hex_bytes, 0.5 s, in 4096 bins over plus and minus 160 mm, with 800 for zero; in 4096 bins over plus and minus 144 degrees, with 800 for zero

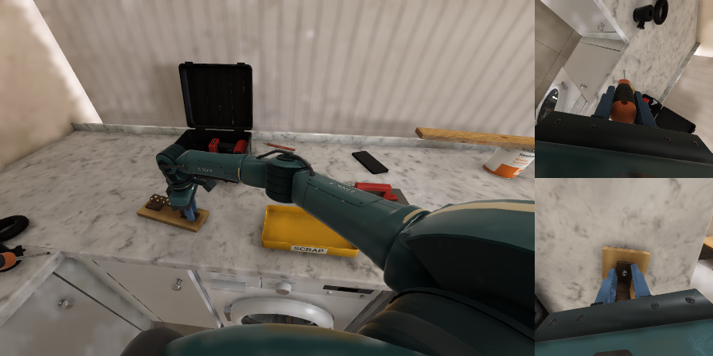R -241 483 409, -2 100 0, 5 0 -100, 26. L -424 274 132, -30 77 57, -27 -64 72, 32. Base. Head -28 39. Camera 521, 0 64 77, 100 0 0

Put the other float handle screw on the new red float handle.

800800800800800800FFF800800800800800800FFF800800800800800
